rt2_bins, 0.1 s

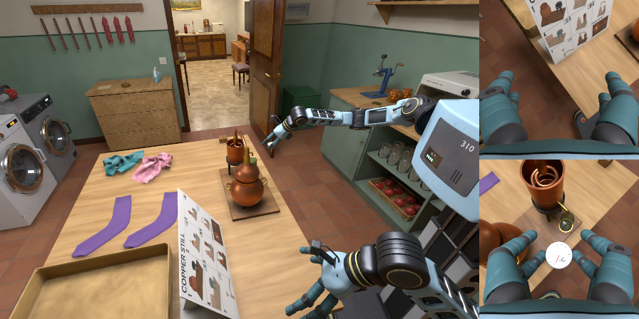R 576 -475 273, 53 -29 -79, -49 -87 0, 62, tips 18 -40 131, 19 39 131, -19 27 131, -19 -28 131. L 551 279 343, 56 -22 -80, -35 -94 1, 112, tips 19 74 127, 19 -73 127, -19 -73 127, -19 73 127. Base. Camera 671 550 867, 5 -82 -57, -100 -5 -2

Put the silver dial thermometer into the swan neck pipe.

0 134 140 141 128 128 131 113 128 128 128 128 128 128 128 128 128 128 128 128 128 128 128 128 128 128 1 128 128 128 128 128 128 128 128 128 128 128 128 128 128 128
